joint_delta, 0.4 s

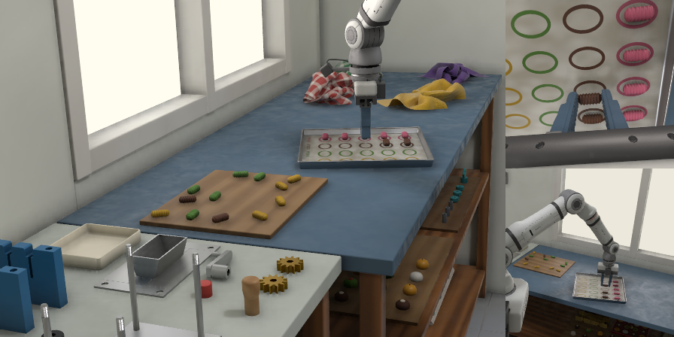R joints 60 54 86 0 41 -55, 365 -530 38, 0 1 -100, -10 -100 -1, 31. Torso joints 543. Base. Camera 609 1238 490, 1 -96 -29, -100 0 -5

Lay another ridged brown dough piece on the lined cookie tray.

R500516498500486501499
